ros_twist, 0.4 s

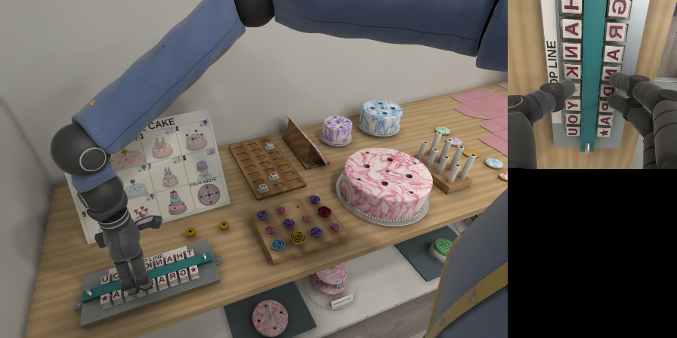R 726 91 907, -2 0 -100, -81 59 2, 42, tips 0 -33 176, 15 31 178, -15 31 178. Camera 244 271 1563, 46 -62 -64, -82 -57 -3

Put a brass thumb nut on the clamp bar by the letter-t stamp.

twist: {linear: {x: 0.000, y: -0.003, z: 0.007}, angular: {x: 0.00, y: 0.00, z: 0.00}}
gripper: {position: 0.044}
thumb: {thumb_x: 0.000, thumb_y: 0.000, thumb_z: 0.000}
index: {index_x: 0.000, index_y: 0.000, index_z: 0.000}
middle: {middle_x: 0.000, middle_y: 0.000, middle_z: 0.000}
